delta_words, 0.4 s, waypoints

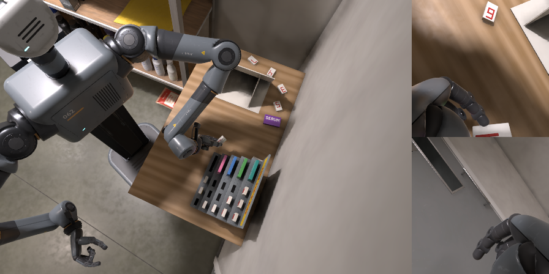R -395 1030 -130, 93 21 -29, -26 -14 -95, 23, tips 16 19 123, 26 74 125, 6 44 75, -13 40 67. L 48 1037 312, 89 46 1, 41 -78 -48, 12, tips 16 -27 123, 25 -66 124, 6 -45 64, -13 -42 57. Base. Camera 1145, 0 95 31, 100 0 0

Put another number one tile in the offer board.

R right 0 open 1t500500500i500500500m500500500r500500500 L left 19 up 10 near 27 tipnear 22 ccw 11 tipright 14 close 12t505484496i499516495m500500500r500499499 B500500500
